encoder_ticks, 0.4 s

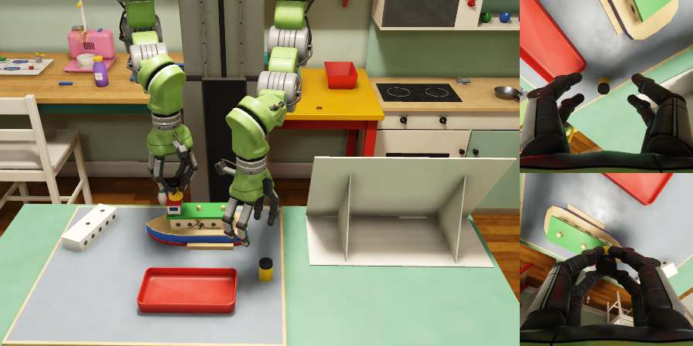R joints -17 -19 88 41 125 142 -159, 479 -71 957, 0 1 -100, 52 -86 -1, 4, tips 19 -10 146, 18 11 146, -18 7 146, -18 -6 146. L joints -11 11 45 53 127 139 102, 567 106 905, 1 0 -100, -81 58 -1, 71, tips 19 44 147, 18 -43 147, -18 -43 146, -18 43 147. Torso joints 738. Base. Camera 1451 144 1585, -85 -2 -52, -2 100 0
1849,1837,3047,2512,3472,3660,242,4,19,-10,146,18,11,146,-18,7,146,-18,-6,146,1927,2172,2557,2652,3496,3624,3213,71,19,44,147,18,-43,147,-18,-43,146,-18,43,147,738,0,0,2048

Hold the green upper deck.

1956,1950,2908,2505,3512,3597,368,0,18,-3,143,19,-1,140,-17,-2,142,-17,4,142,1863,2062,2692,2628,3491,3633,2726,71,19,44,147,18,-43,147,-18,-44,146,-18,43,147,738,0,0,2048
